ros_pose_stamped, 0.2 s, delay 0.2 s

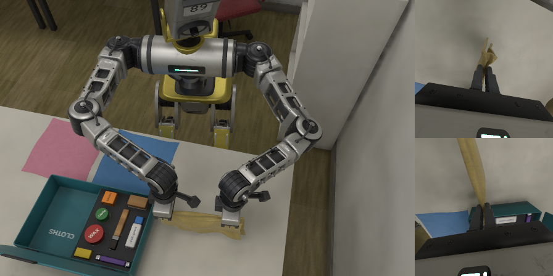R 514 -17 149, 0 -1 -100, 100 -5 0, 5. L 522 163 149, 0 0 -100, 100 -4 0, 8. Base. Camera 920 132 1132, -57 -5 -82, -8 100 0
right_pose: {position: {x: 0.5140, y: -0.0168, z: 0.1492}, orientation: {x: 0.724, y: 0.690, z: -0.003, w: 0.003}}
right_gripper: {position: 0.0053}
left_pose: {position: {x: 0.5220, y: 0.1631, z: 0.1495}, orientation: {x: 0.723, y: 0.691, z: -0.002, w: 0.000}}
left_gripper: {position: 0.0079}
base: {forward: 0.0000, left: 0.0000, turn_left: 0.000}

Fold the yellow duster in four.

right_pose: {position: {x: 0.4982, y: -0.0161, z: 0.1355}, orientation: {x: 0.724, y: 0.690, z: 0.001, w: 0.006}}
right_gripper: {position: 0.0046}
left_pose: {position: {x: 0.5059, y: 0.1644, z: 0.1349}, orientation: {x: 0.725, y: 0.688, z: 0.004, w: 0.005}}
left_gripper: {position: 0.0064}
base: {forward: -0.0002, left: 0.0000, turn_left: 0.000}
